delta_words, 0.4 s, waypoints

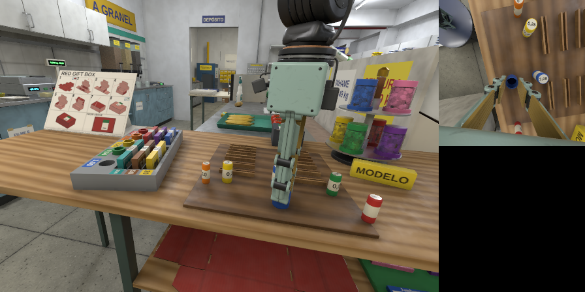R 144 219 363, 0 100 0, 50 0 87, 35. Camera 275, 1 34 94, 100 -4 0

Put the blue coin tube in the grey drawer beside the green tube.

R left 8 up 33 away 1 tipaway 0 close 10
